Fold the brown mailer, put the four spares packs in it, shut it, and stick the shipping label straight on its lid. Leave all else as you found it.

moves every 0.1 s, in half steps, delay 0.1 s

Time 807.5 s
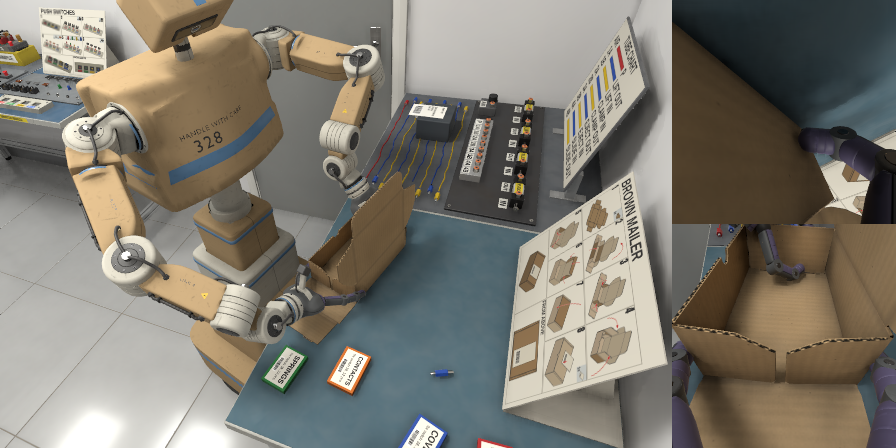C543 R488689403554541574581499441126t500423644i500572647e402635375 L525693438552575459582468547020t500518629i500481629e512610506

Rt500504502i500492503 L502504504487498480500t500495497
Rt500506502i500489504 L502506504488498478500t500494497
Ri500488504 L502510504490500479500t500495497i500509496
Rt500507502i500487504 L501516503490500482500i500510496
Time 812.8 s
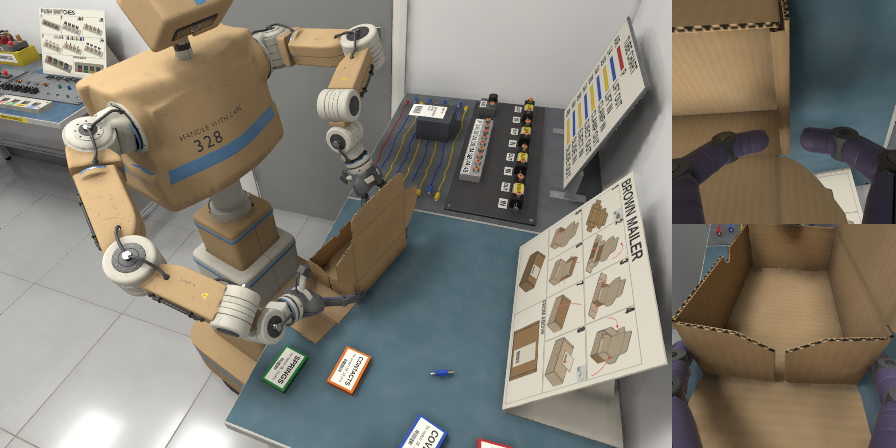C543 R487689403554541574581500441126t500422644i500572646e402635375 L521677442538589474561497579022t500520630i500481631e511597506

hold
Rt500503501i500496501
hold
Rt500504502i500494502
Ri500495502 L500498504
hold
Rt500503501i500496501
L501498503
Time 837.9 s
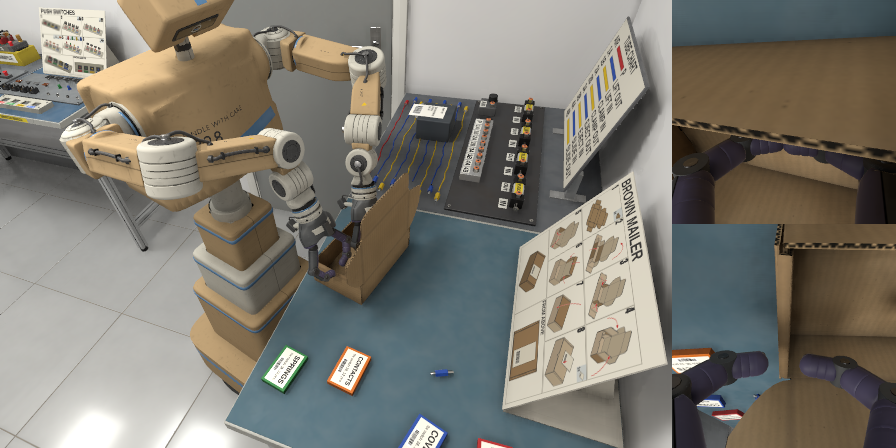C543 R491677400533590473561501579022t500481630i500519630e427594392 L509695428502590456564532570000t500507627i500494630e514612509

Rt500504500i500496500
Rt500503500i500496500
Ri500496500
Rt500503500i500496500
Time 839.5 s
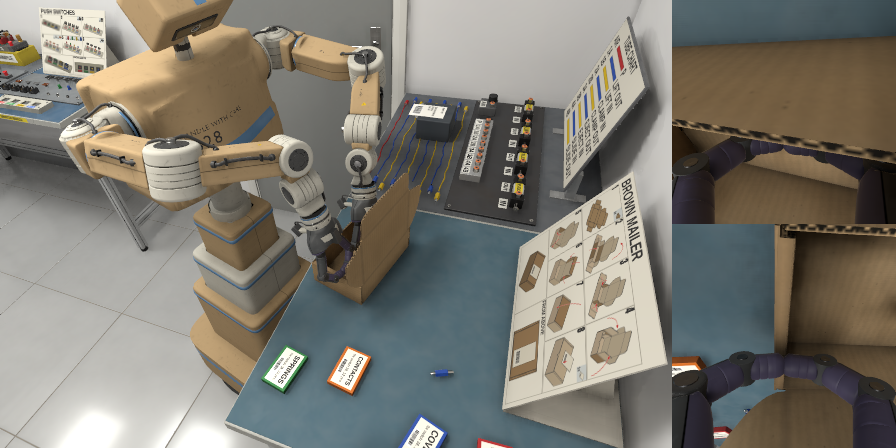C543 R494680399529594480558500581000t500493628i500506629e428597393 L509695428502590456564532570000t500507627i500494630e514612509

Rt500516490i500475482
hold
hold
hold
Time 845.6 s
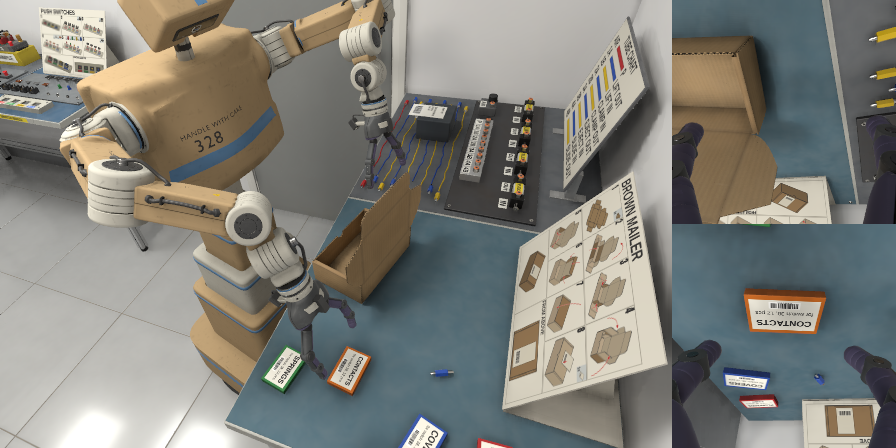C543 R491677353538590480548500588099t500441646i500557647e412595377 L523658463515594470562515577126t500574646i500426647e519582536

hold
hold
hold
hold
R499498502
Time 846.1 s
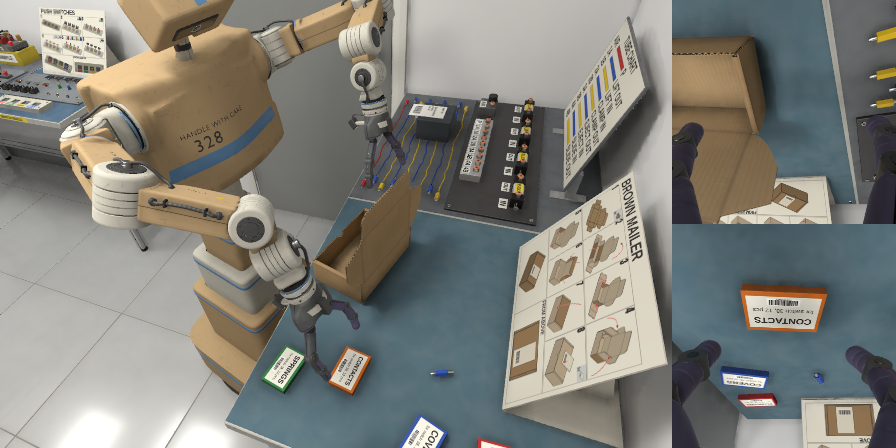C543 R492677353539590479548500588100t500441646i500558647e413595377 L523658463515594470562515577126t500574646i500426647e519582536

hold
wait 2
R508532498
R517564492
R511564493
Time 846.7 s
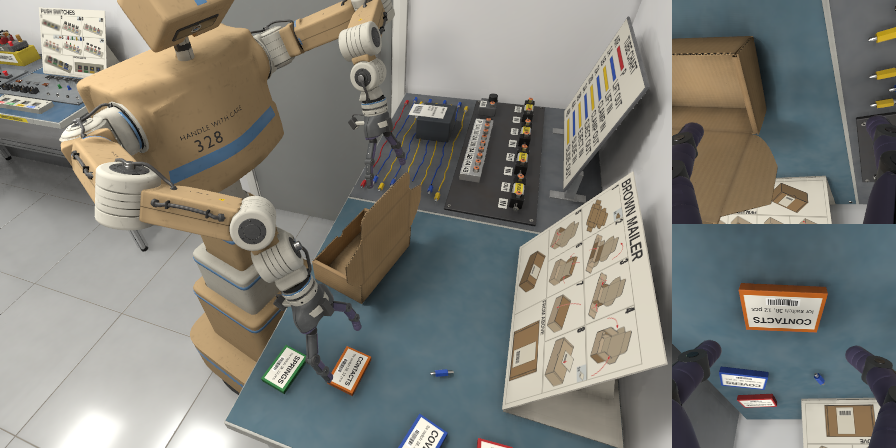C543 R493680353539590479548500588100t500441646i500558647e414598378 L523658463515594470562515577126t500574646i500426647e519582536

R503548499
R496530502
R496518502
hold
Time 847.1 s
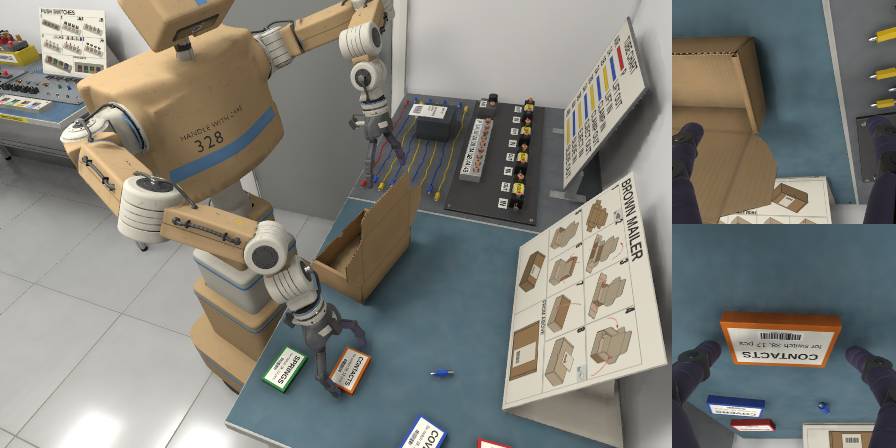C543 R495691352538590479548500588100t500441646i500558647e418606380 L523658463515594470562515577126t500574646i500426647e519582536

hold
hold
R496500502
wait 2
Rt500507500i500495500
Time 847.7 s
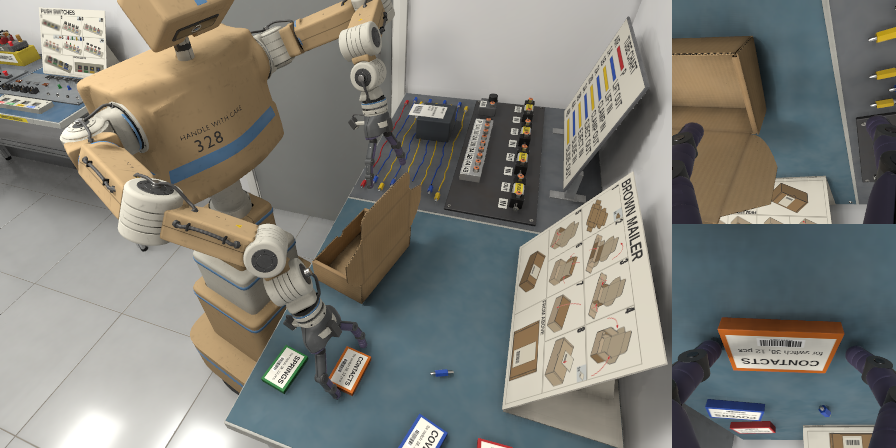C543 R495693352539590479548499588100t500441646i500558647e417607380 L523658463515594470562515577126t500574646i500426647e519582536

hold
hold
Rt500503500i500494500
R497500501
Rt500497500i500494500
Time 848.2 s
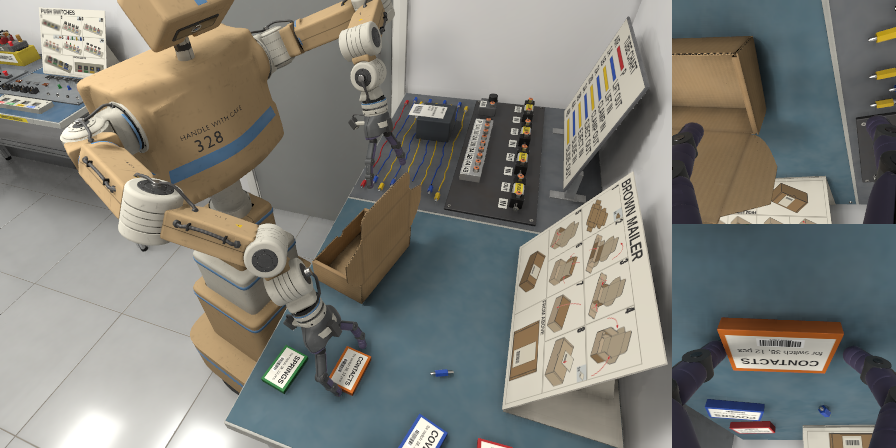C543 R495693352539590479548500588092t500446646i500555646e418607380 L523658463515594470562515577126t500574646i500426647e519582536

Ri500494501
Ri500493501
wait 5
Rt500503500i500498500
Rt500509501i500489501
Rt500514501i500480500
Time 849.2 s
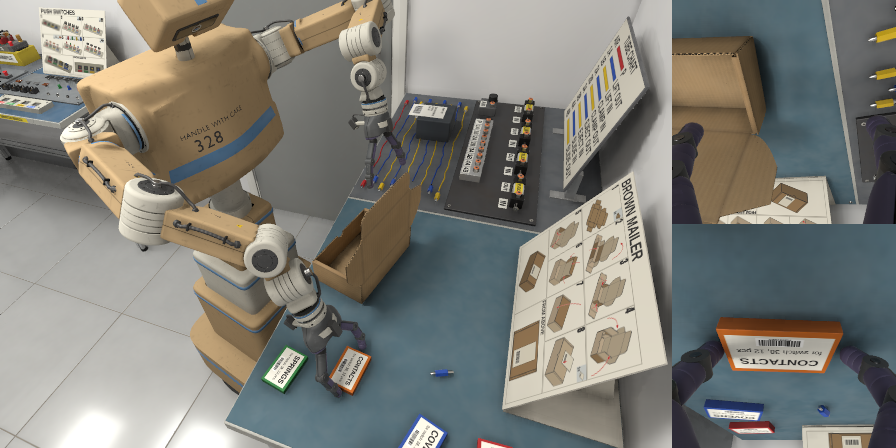C543 R495693352539590480548499588092t500445646i500553646e418607380 L523658463515594470562515577126t500574646i500426647e519582536

Rt500517500i500474499
Rt500515499i500478498
Rt500516499i500478498
Rt500516499i500477498
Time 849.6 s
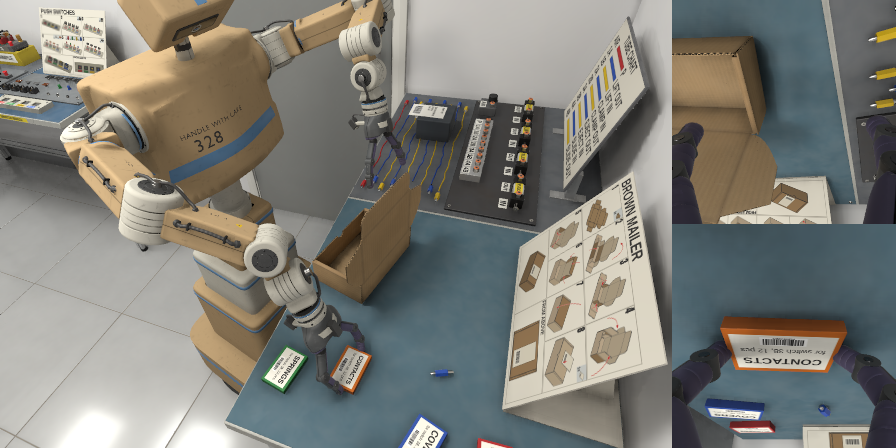C543 R495693352539590479548499588080t500451646i500547647e418607380 L523658463515594470562515577126t500574646i500426647e519582536

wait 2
R494492501
R494478501
R497440501
R496406502
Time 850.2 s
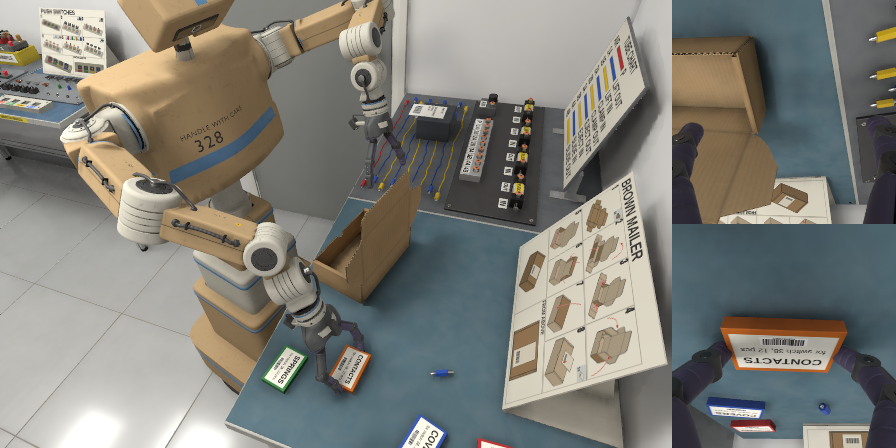C543 R495691352539590479548500588079t500451646i500547647e417606379 L523658463515594470562515577126t500574646i500426647e519582536

R495388504
R492392509e492432509
R473404528500502500500
R451428547
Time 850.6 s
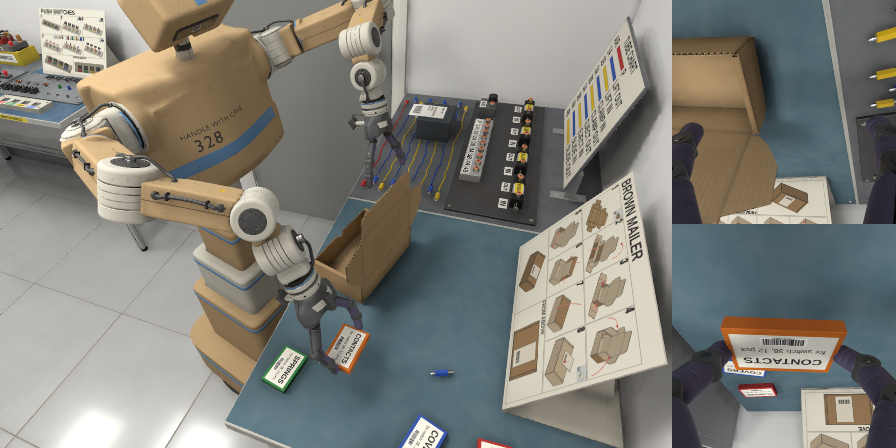C543 R494670352539589479548500588079t500451646i500547647e414592379 L523658463515594470562515577126t500574646i500426647e519582536

R434456563502504501500
R423480572501506503500
R422492578
R430494584502504501500e473482495
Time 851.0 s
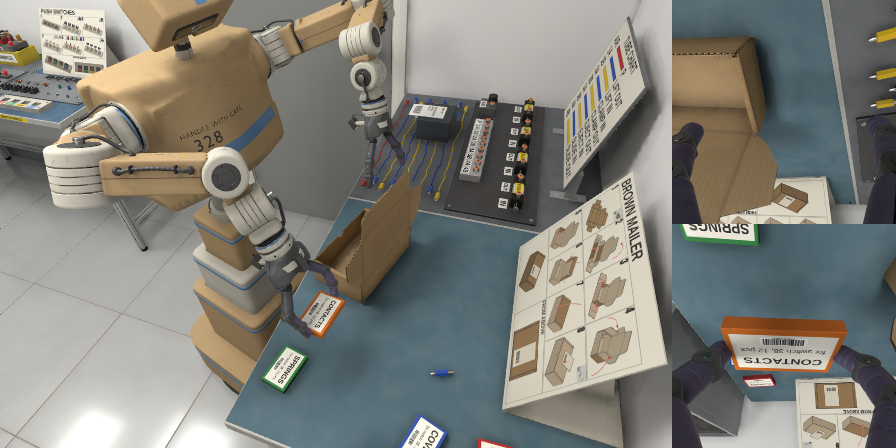C543 R481659365539589477550500586079t500451646i500547647e402583374 L523658463515594470562515577126t500574646i500426647e519582536

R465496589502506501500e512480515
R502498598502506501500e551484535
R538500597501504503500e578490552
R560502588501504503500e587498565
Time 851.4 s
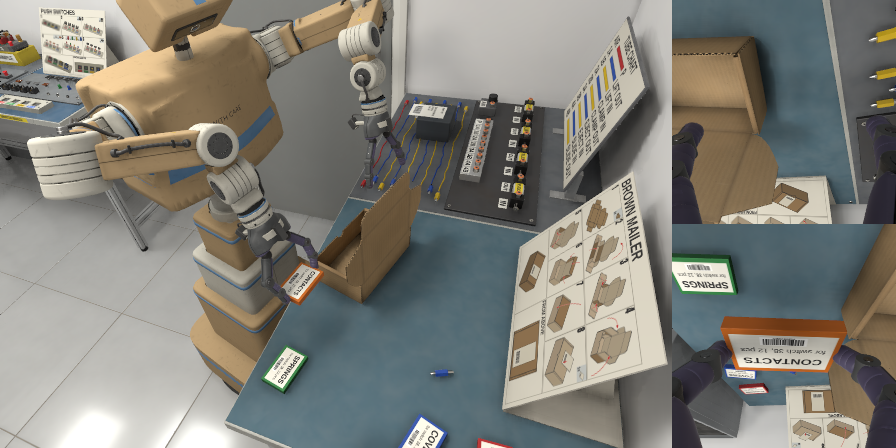C543 R474659384538589476554500584079t500451646i500547647e403578377 L523657463515594470562514577126t500574646i500426647e519582536

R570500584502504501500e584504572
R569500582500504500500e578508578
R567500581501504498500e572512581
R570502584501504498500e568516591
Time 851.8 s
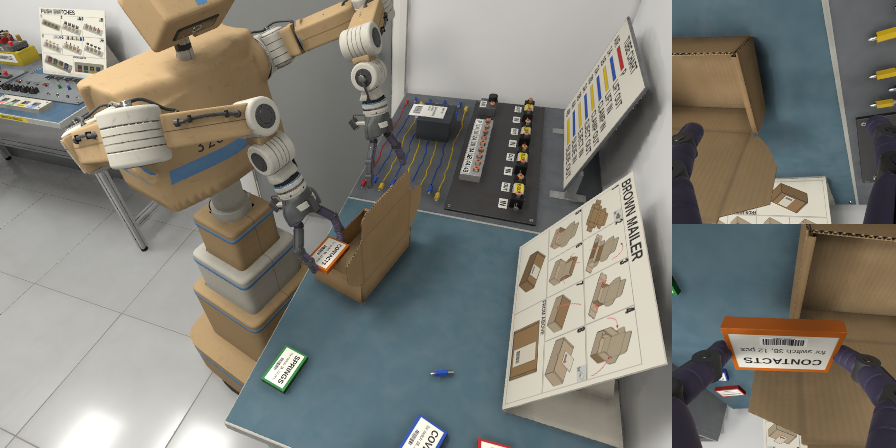C543 R488660402536590475556501583079t500451646i500547647e421578392 L523658463515594470562515577126t500574646i500426647e519582536

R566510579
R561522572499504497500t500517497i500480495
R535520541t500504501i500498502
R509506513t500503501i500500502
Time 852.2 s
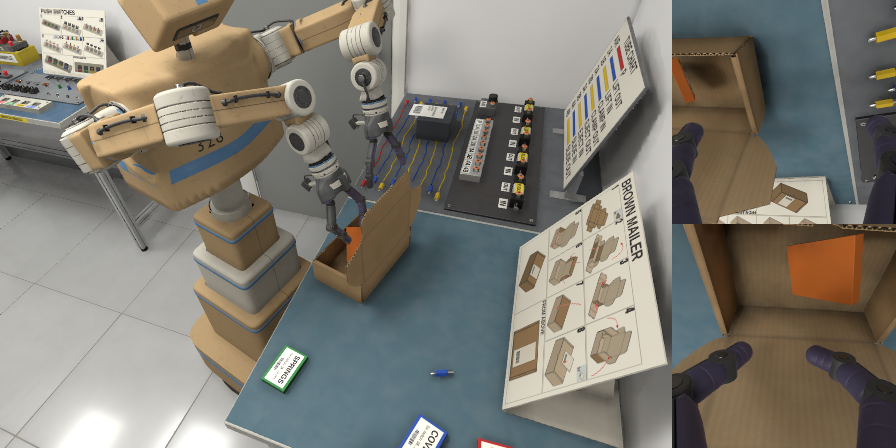C543 R503663419535590474559500581036t500470645i500522644e434583412 L523658463515594470562515577126t500574646i500426647e519582536

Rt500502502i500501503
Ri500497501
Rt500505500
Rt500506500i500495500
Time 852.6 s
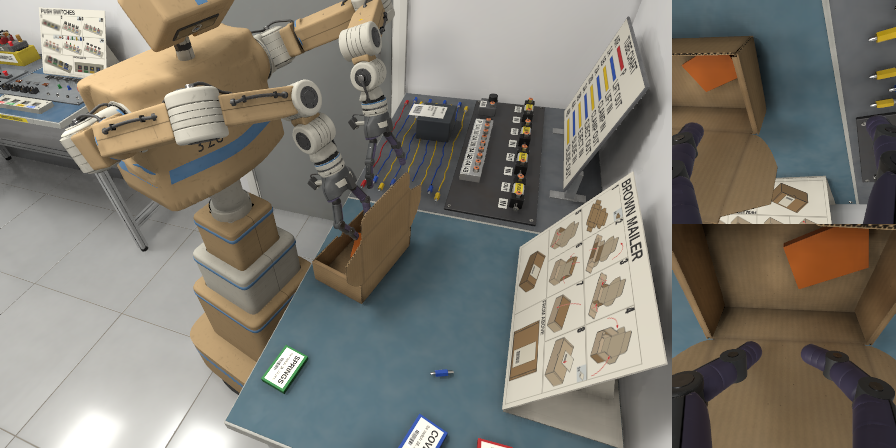C543 R505664421536590474559500580029t500475646i500521646e435584414 L523658463515594470562515577126t500574646i500426647e519582536

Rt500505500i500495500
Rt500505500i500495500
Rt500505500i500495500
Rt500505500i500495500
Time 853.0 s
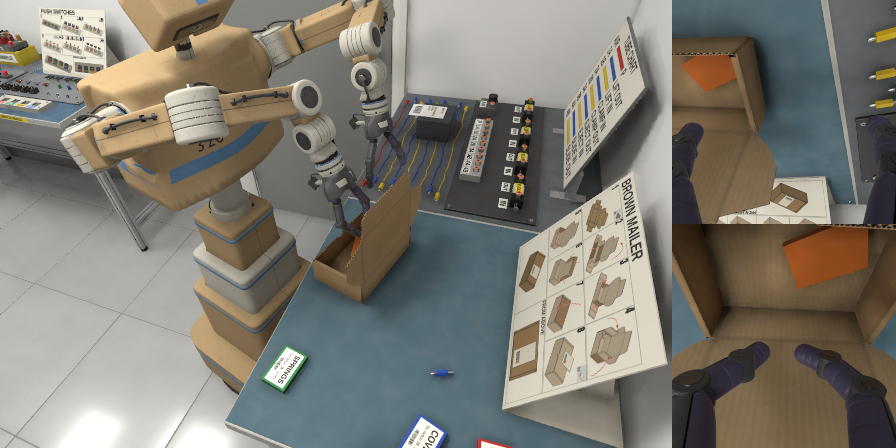C543 R505664421536590474559500581018t500481646i500515647e435584414 L523658463515594470562515577126t500574646i500426647e519582536

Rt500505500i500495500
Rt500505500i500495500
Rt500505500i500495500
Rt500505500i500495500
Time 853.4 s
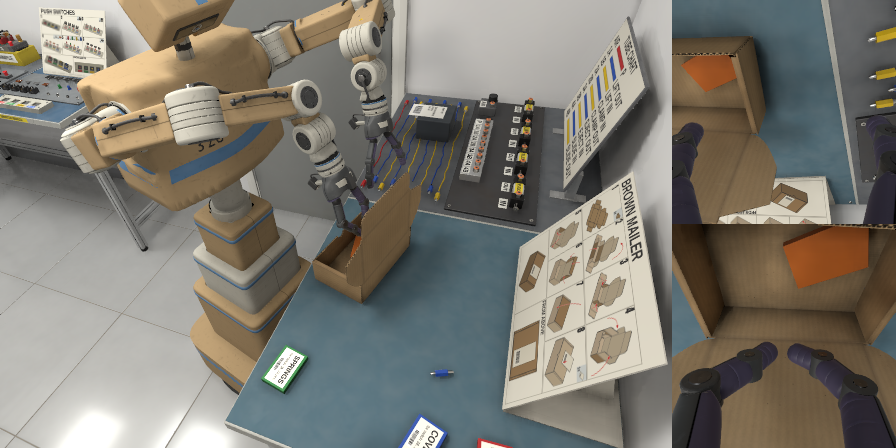C543 R505664421536590474559500581006t500488646i500510647e435584414 L523658463515594470562515577126t500574646i500426647e519582536

R487500487t500491500i500511500 Lt500491500i500509500
R463508453500498500500t500477500i500525500 Lt500488500i500512500
R443514421t500470500i500535500 Lt500489500i500511500
R434516411500496500500t500464500i500538500 Lt500492500i500510500
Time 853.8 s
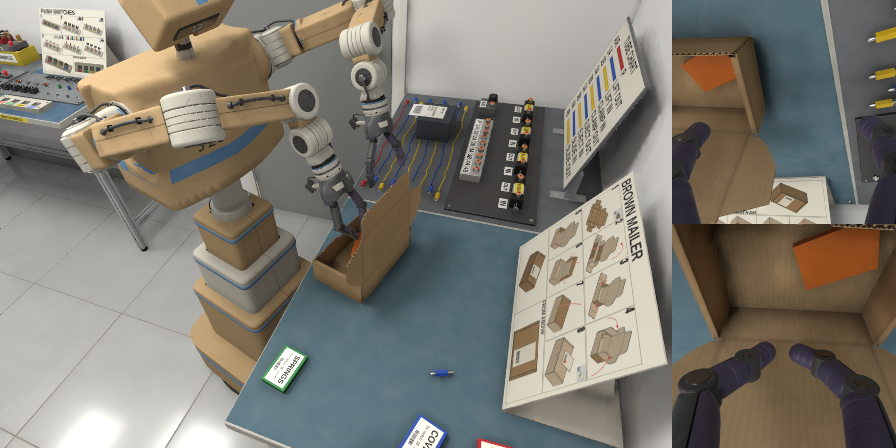C543 R502665417536590474559500581020t500480647i500517647e433584408 L523658464515594470562515577115t500566646i500434647e519582536

R434516411t500471499i500531499 L489498488502496501500t500494500i500504500
R436516414502496501500t500482499e441502422 L474500462508484503500t500495500i500504500e476480433
R436514414 L463502439514476504500t500496500i500504500e456472394
R435512412500498500500 L458502428516472505500t500499501i500511501e442476385
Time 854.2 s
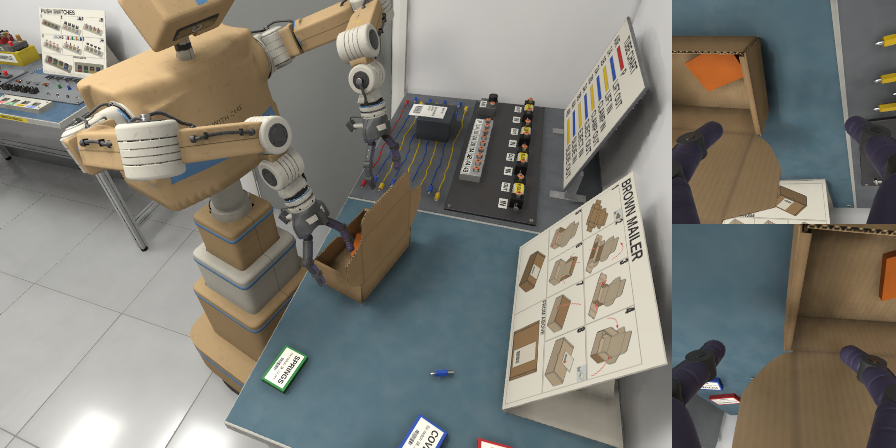C543 R488669397537589475556500583097t500443646i500556647e421584388 L521658460516595473557513581098t500557647i500442647e517580530

R435510409499496502500 L458504428515470507500t500503500i500501500e434490384
R437506413 L457504433513472506500t500495500i500509500e426502392
R436504414499496502500 L458510435513472506500t500481499i500525498e417512395
R439504417500496500500 L464522441511474505500t500499499i500497499
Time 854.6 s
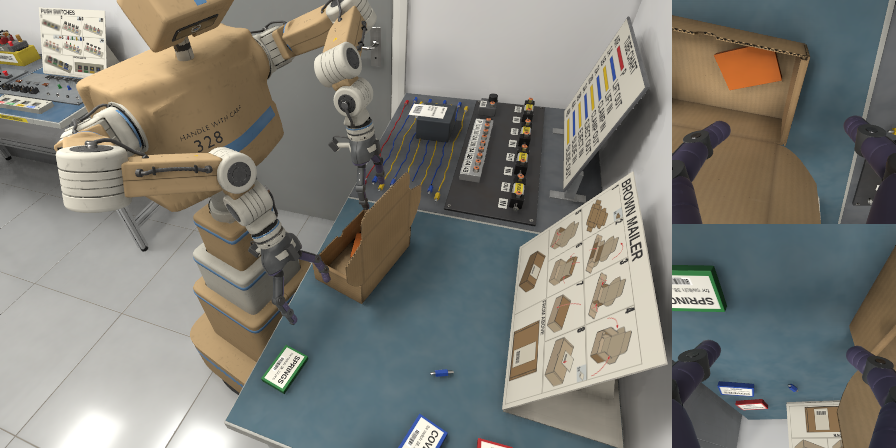C543 R475671377537590476554500584101t500441646i500559646e404586374 L512660444515598488538506592090t500556647i500449647e503577505

R441510418 L470538450508480503500
R446526425499498502500 L484558473504490500500
R459528445499498502500 L494558494
R480514475 L500532504
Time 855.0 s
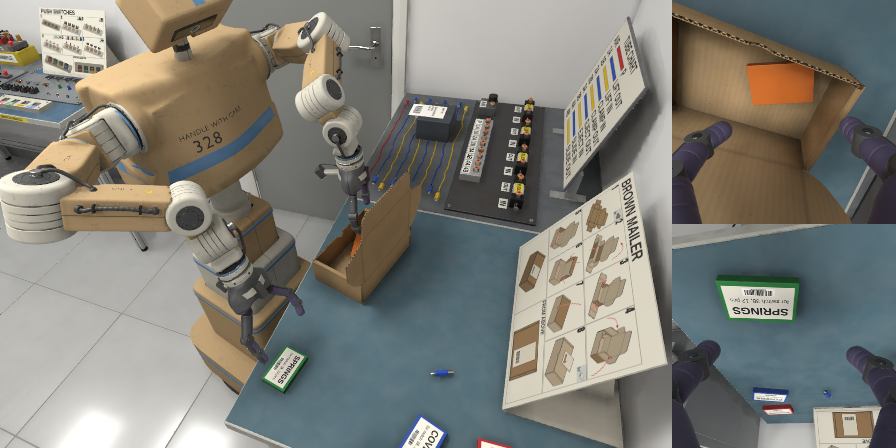C543 R462675359538590477552500585101t500441646i500559646e387590366 L506668434513599498524499597089t500554646i500448647e489586489

R493502496500500500500 L500508507
hold
hold
hold
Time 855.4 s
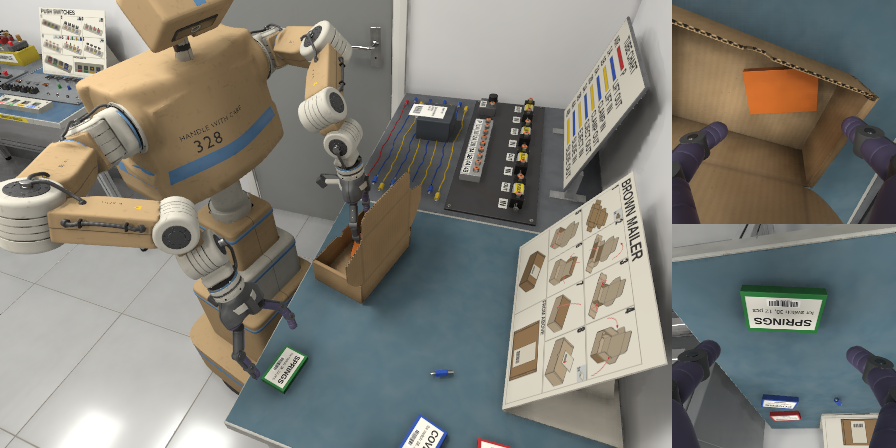C543 R459677356538590477552500586102t500441646i500559646e383592365 L506673434514599497524500597092t500554646i500446646e490589489

hold
R502494504 L503498507
hold
hold
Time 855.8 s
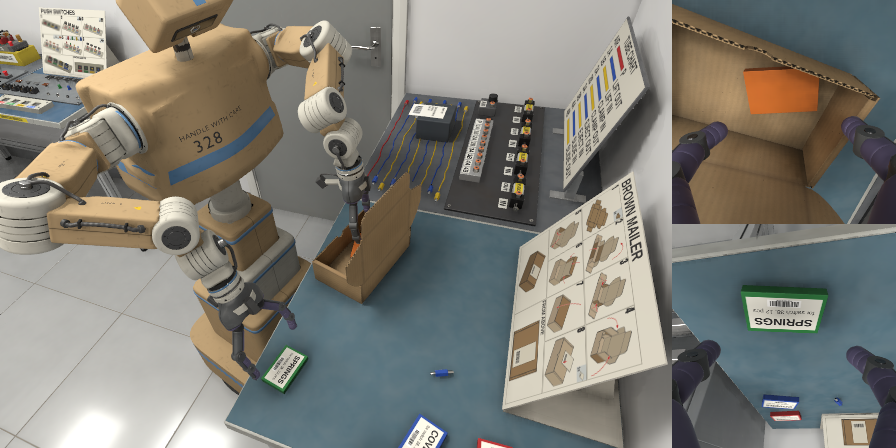C543 R459677355538590477552500585102t500441646i500559646e384592365 L506673434514599497524500597092t500554646i500446646e490588489

hold
L498512503499498494500
L496526502496496491500
L495536504498498492500
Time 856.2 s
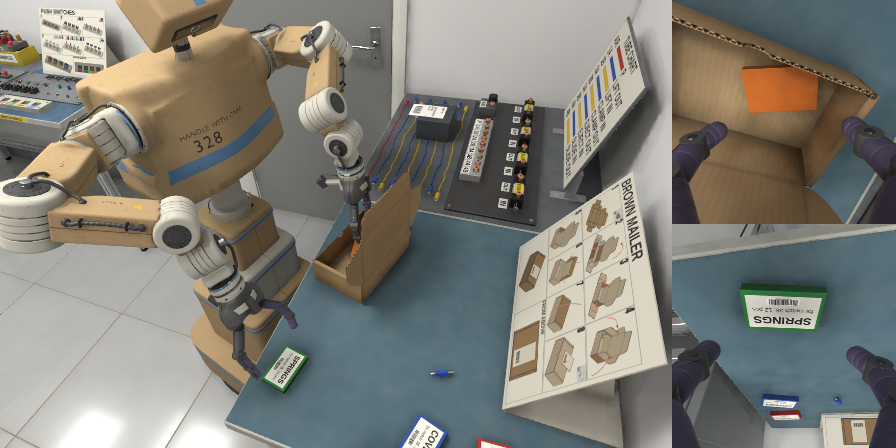C543 R460677355538590477552500585102t500441646i500559646e384592365 L507674434515599497524499597092t500554646i500446646e491589489

L497544505
L500546504
L500544504
L500536504
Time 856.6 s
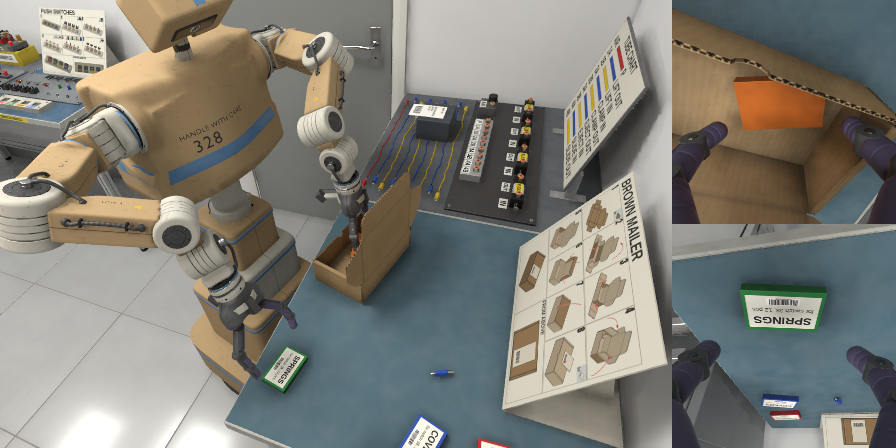C543 R460677355538590477552500585102t500441646i500559646e384592365 L506684434519598497523499597092t500554646i500446646e491595487

L500528504
L498522503
L498516503
L500510504
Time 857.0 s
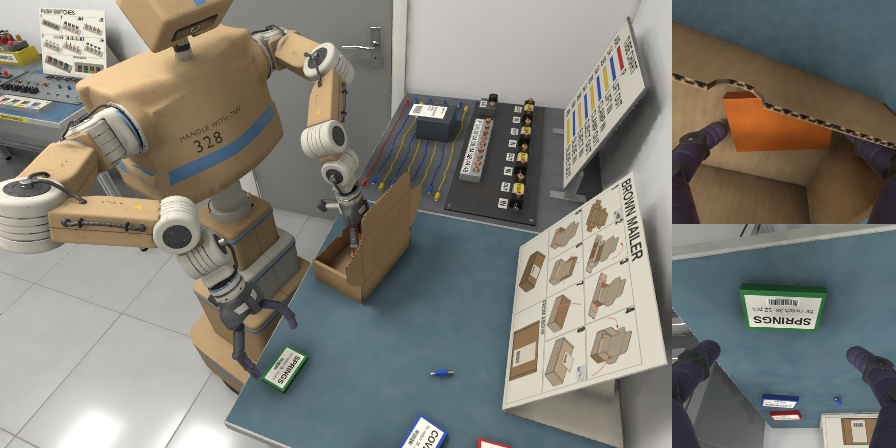C543 R460677356538590477552500586102t500441646i500559646e384592365 L506691434519598496523499597092t500554646i500446646e491600486

hold
L500502504500500500500
Li500499501
Lt500494500i500506501
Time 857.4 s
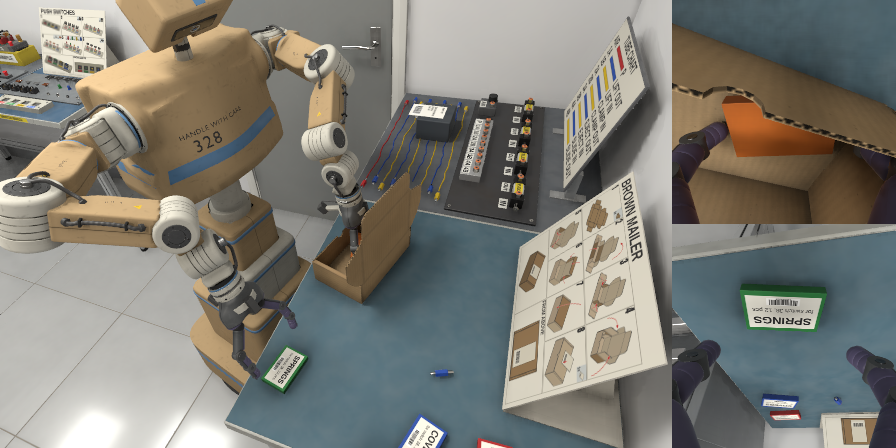C543 R460677356538590477552500585102t500441646i500559646e384592365 L506692433518598495523500597091t500554646i500447646e491601487

hold
hold
L500502507i500506500
hold
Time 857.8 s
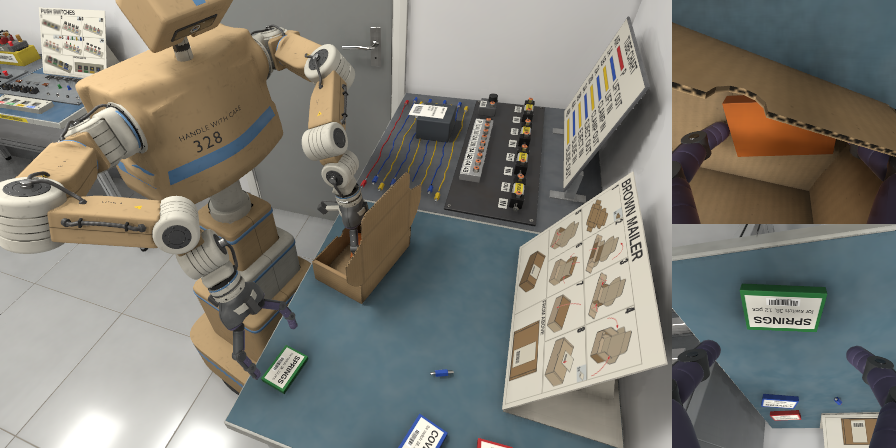C543 R460677355538590477552500585102t500441646i500559646e384592365 L506692433518598495523501597086t500550646i500448646e492601487

Lt500497500
Lt500498501i500506501
Lt500492500i500516500
Lt500486500i500525499
Lt500485499i500525498
Lt500485499i500525498
Lt500484499
Li500525498
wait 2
L498492506502502501500
L500482504502506501500
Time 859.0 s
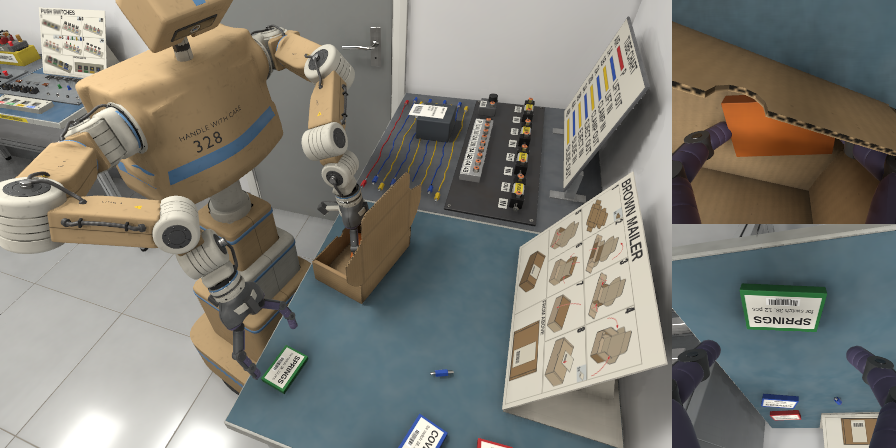C543 R460677356538590477552500586102t500441646i500559646e384592365 L506692433519598495523500597080t500547646i500451646e491601487

L501470498501514498500
L502468494501522498500
L501474491500528500500
L502486489500532500500
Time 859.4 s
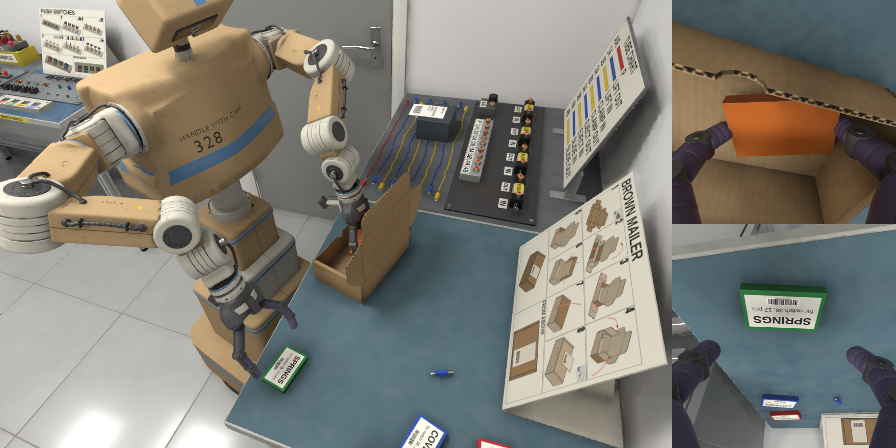C543 R460677356538590477552500586102t500441646i500559646e384592365 L507687432518598494533499594079t500548646i500452646e491597487

L502498489500532500500
L502506489499530502500
L500514493497524501500
L499520497498516499500
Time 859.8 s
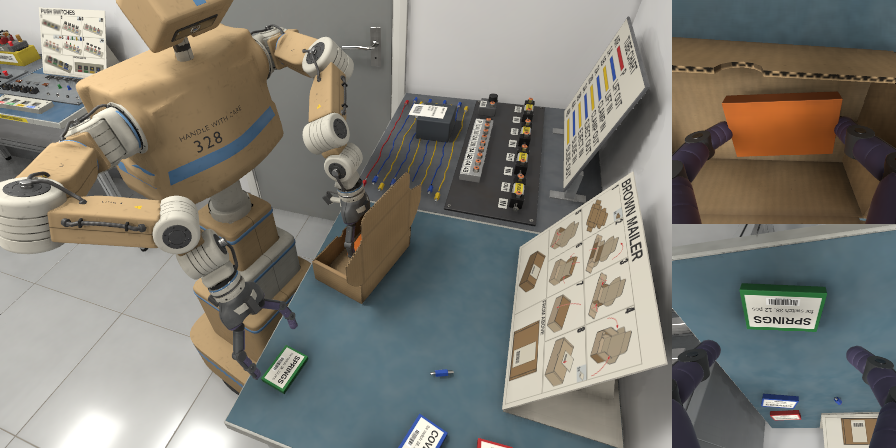C543 R460677355538590477552500585102t500441646i500559646e384592365 L507687429516598491554499584079t500548646i500452646e491597487

L499520502e499530494
L499514502e496530495
L500508504e499518494
L500504504e498516496
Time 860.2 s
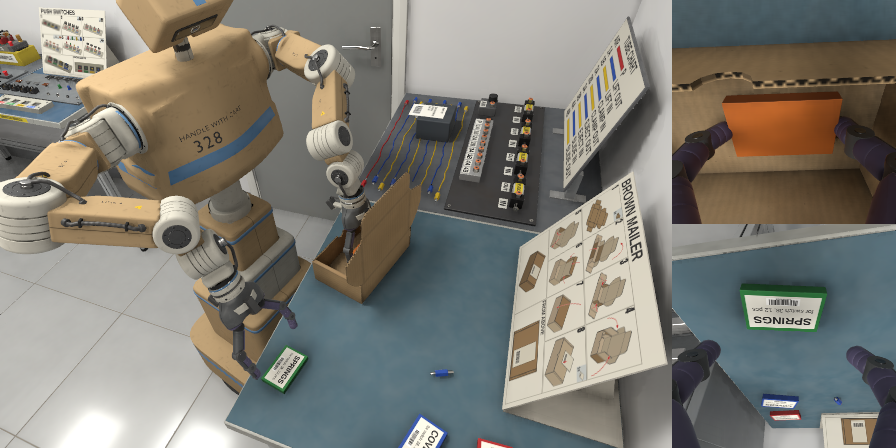C543 R460677355538590477552500586102t500441646i500559646e384592365 L507691428516598489560500580079t500548646i500452646e491601487

Le497512498
L498500506
hold
hold
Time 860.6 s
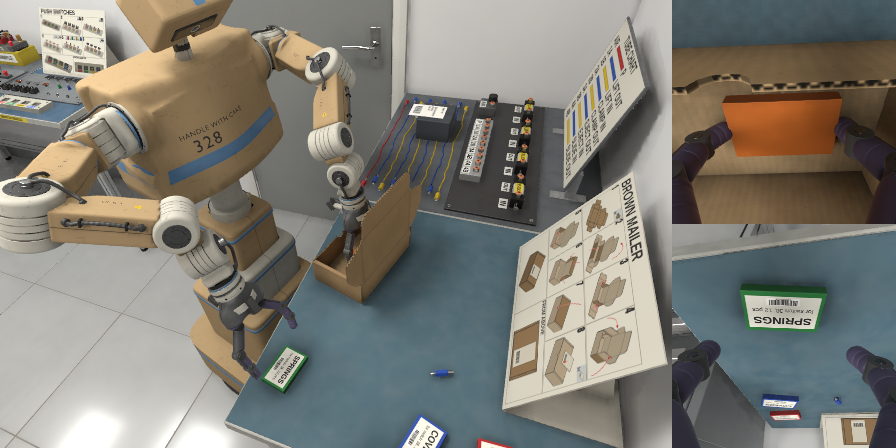C543 R460677356538590477552500585102t500441646i500559646e384592365 L507692428515598488560500580079t500548646i500452646e492602487

Lt500488499i500519499
Lt500496500i500506500
Lt500501500i500499500
Lt500503500i500497500
Lt500504500i500495500
Lt500508500i500491500
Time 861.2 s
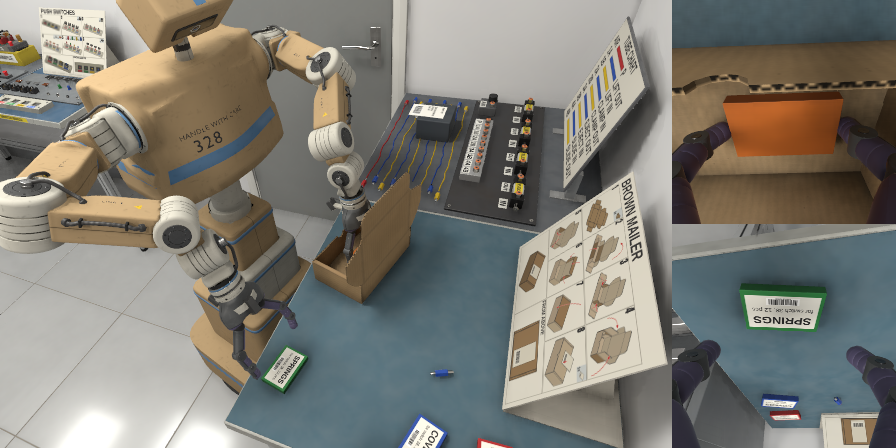C543 R460677356538590477552500586102t500441646i500559646e384592365 L507692428516598488559500580083t500550646i500451646e492602487

Li500489501
L498500503t500504500i500490500
Li500493500
Lt500499500i500495500
